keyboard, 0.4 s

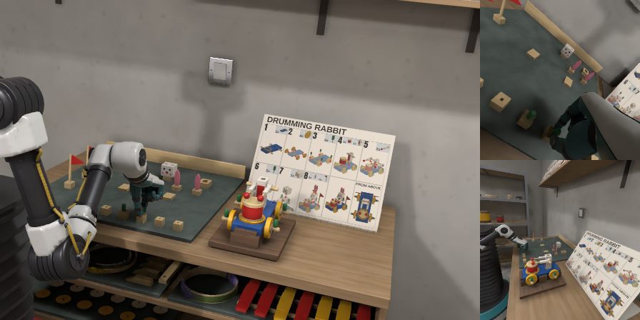R -214 640 1404, 2 100 5, 29 -5 96, 2, tips 15 33 124, 16 58 126, 6 44 72, -10 40 64, -22 39 58. Base. Camera 690, 3 32 95, 100 -9 0

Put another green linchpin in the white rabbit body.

> a1 r31 s1 x2
